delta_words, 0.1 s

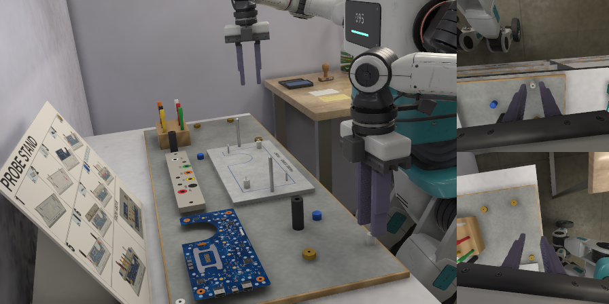R 41 297 1393, 0 100 0, 100 0 -7, 36. L 205 408 691, 0 100 0, 28 0 -96, 30. Base. Camera 461, -3 35 94, 100 9 0

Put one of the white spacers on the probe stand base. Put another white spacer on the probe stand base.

R right 0 L down 3 tipaway 0 B500500500
